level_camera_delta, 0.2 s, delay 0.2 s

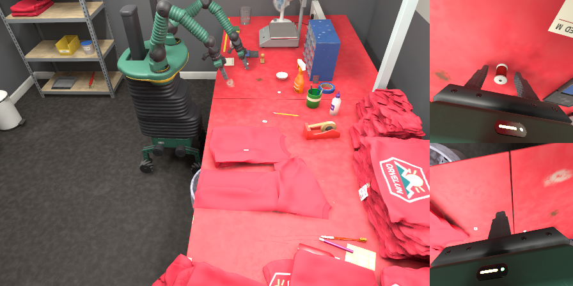R 15 1071 1785, 34 94 -1, 2 0 100, 0. L 188 1249 2248, 38 93 -2, 4 1 100, 65. Base. Camera 1275, -4 68 74, 100 5 0

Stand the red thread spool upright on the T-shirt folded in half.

R500500500 L500501500500500500500 B500500500
